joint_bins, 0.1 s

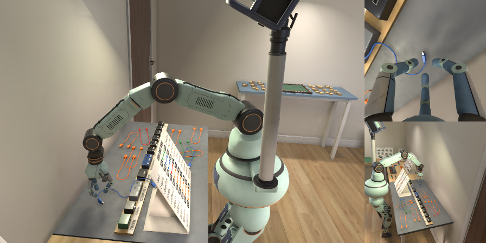R joints -14 59 70 -2 47 3, 600 151 74, 0 0 -100, 98 20 0, 34, tips 0 -25 147, 21 12 147, -22 13 147. Torso joints 313. Base. Camera 191 1072 843, 6 -91 -41, -100 -8 4

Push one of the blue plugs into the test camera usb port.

128 127 133 128 124 103 61 128 128 128 128 128 128 128 128 128 128 128 128 128
